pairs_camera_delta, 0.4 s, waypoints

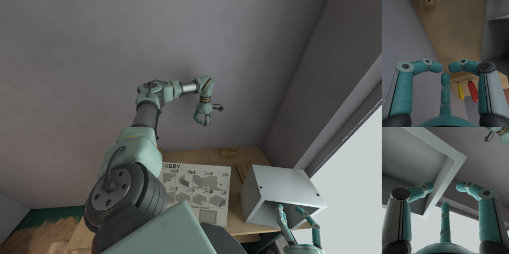R 332 293 438, 14 -62 77, 0 -78 -62, 50, tips 0 -33 147, 28 16 147, -28 16 146. L 77 -17 765, 1 81 58, 25 56 -79, 15, tips 0 15 132, 13 -7 132, -13 -8 133. Base. Head 57 36. Camera 1548, 0 -81 -59

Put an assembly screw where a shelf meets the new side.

R: position x=-1 y=+4 z=-6 rotation rx=+0.2 ry=+0.0 rz=-0.1 grip=+1 thumb thumb_x=+0 thumb_y=+0 thumb_z=+0 index index_x=+0 index_y=+0 index_z=+0 middle middle_x=+0 middle_y=+1 middle_z=+0 | L: position x=-4 y=-4 z=+6 rotation rx=+0.0 ry=+1.1 rz=+1.5 thumb thumb_x=+0 thumb_y=+0 thumb_z=+0 index index_x=+1 index_y=+0 index_z=+0 middle middle_x=-1 middle_y=-1 middle_z=+0 | base forward=+0 left=+0 turn_left=+0.0 | head pan=-0.1 tilt=+0.0
